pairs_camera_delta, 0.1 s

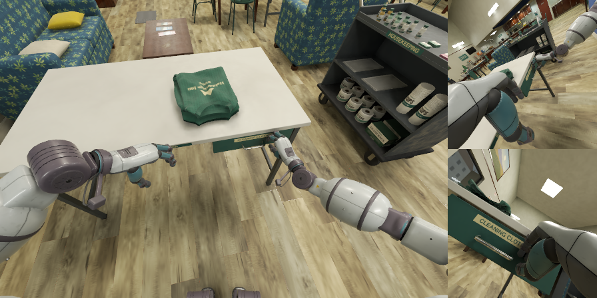R 234 -30 886, -23 -23 95, -18 -95 -27, 15, tips 21 40 153, 30 76 154, 6 74 153. L -211 75 575, 10 48 87, -67 68 -30, 78, tips 21 -9 153, 30 -107 154, 6 -107 154. Base. Head 0 55. Camera 1425, 0 -57 -82

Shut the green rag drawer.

R: position x=+0 y=-5 z=+5 rotation rx=-0.5 ry=+0.2 rz=-0.2 grip=+4 thumb thumb_x=+0 thumb_y=+0 thumb_z=+0 middle middle_x=-1 middle_y=+10 middle_z=+3 | L: position x=+0 y=-1 z=+1 rotation rx=-0.1 ry=+0.0 rz=+0.0 grip=-1 thumb thumb_x=+0 thumb_y=+0 thumb_z=+0 index index_x=+0 index_y=+0 index_z=+0 middle middle_x=+0 middle_y=+1 middle_z=+0 | base forward=+0 left=+0 turn_left=+0.0 | head pan=+0.0 tilt=-0.1
